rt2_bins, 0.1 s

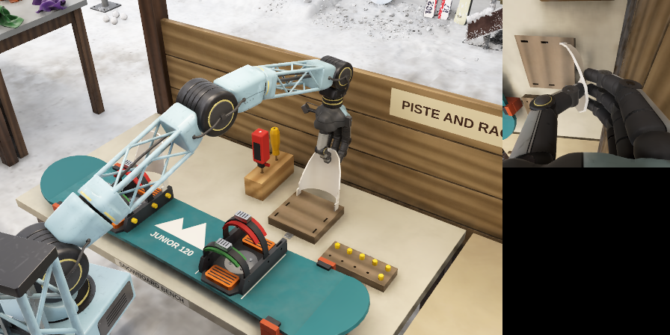R 863 -413 166, -6 2 -100, 95 -29 -6, 0, tips 0 -12 174, 30 4 175, 0 8 178, -30 3 176. Base. Camera -652 -810 1239, 75 33 -58, 36 -93 -6

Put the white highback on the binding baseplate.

0 128 127 130 128 128 128 255 128 128 128 128 128 128 128 128 128 128 128 128 128 128 128
